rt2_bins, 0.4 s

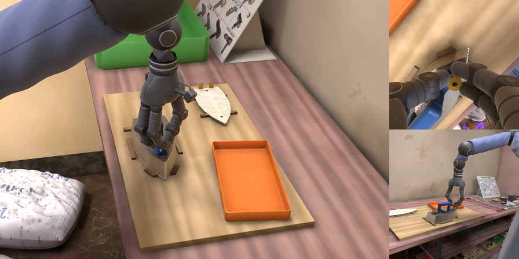R 592 -182 106, 1 1 -100, -90 -44 -1, 6, tips 0 -17 176, 15 5 175, -15 18 178. Base. Camera 221 -1218 830, 33 78 -53, 93 -38 3

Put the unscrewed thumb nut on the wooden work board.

0 114 97 118 127 130 77 255 128 128 128 128 128 128 128 128 128 128 128 128
